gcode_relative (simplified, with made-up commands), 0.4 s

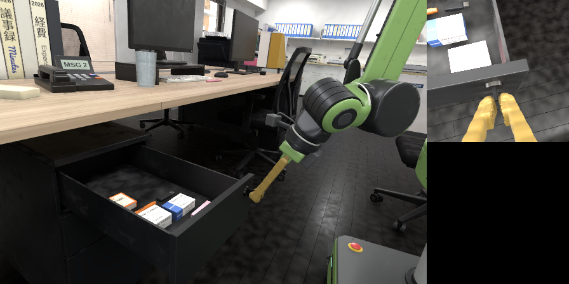R 543 302 567, 43 -11 -90, -15 -99 5, 4. Camera 441 835 868, 37 -87 -33, -91 -41 8

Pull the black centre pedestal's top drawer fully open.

G91 G1 X0.0 Y0.0 Z0.0 A0.0 B0.0 C0.0 S16.0
